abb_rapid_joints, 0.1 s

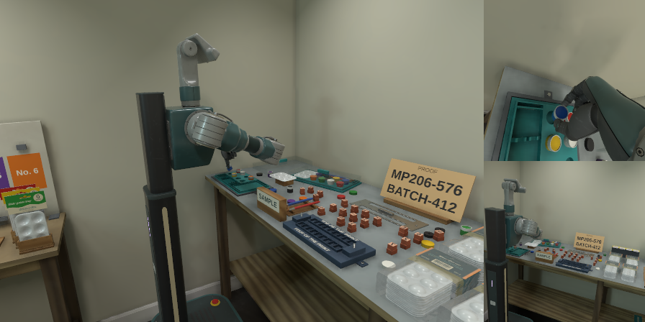R joints 66 -15 -88 96 37 -78 42, 331 337 66, 12 -6 -99, 43 90 0, 12, tips 15 28 124, 15 67 125, 6 44 67, -10 40 60, -21 40 55. Torso joints 641. Base. Camera -270 -1091 488, 42 87 -25, 90 -44 -4
MoveAbsJ [66.0,-14.8,-87.7,96.3,36.7,-78.2,42.0], vmax, fine, tool0;
g_MoveTo 12.3;
Set_thumb [15.2,28.1,123.9];
Set_index [15.5,66.8,125.0];
Set_middle [6.3,43.8,67.3];
Set_ring [-9.8,40.5,60.5];
Set_little [-21.3,40.2,54.6];
Set_torso [640.6];
Set_base [0.0,0.0,0.0];

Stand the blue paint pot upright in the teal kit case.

MoveAbsJ [67.3,-9.8,-85.6,96.9,45.0,-70.4,52.0], vmax, fine, tool0;
g_MoveTo 0.0;
Set_thumb [15.4,32.8,122.8];
Set_index [15.4,62.5,123.9];
Set_middle [6.2,43.8,67.3];
Set_ring [-9.8,41.3,59.1];
Set_little [-20.9,40.2,54.5];
Set_torso [639.7];
Set_base [-0.1,0.2,0.0];
